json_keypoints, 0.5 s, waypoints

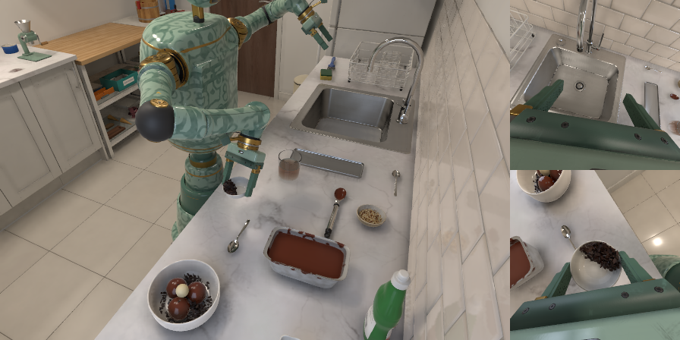R 358 -355 103, -6 -50 -87, -95 29 -9, 84. L 417 381 330, 71 6 -70, 8 -100 0, 110. Base. Camera 687 -973 716, -31 72 -62, 91 40 0
{"right": {"points": [365.8, -295.6, 207.3, 407.6, -370.0, 108.2, 308.7, -340.3, 98.5]}, "left": {"points": [331.4, 373.6, 414.2, 422.0, 316.2, 329.8, 411.1, 445.7, 330.1]}, "base": [0.0, 0.0, 0.000]}

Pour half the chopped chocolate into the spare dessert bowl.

{"right": {"points": [362.7, -223.3, 144.6, 390.8, -303.8, 46.7, 295.6, -275.7, 46.5]}, "left": {"points": [331.5, 373.7, 414.2, 422.0, 316.1, 329.9, 411.3, 445.6, 330.1]}}
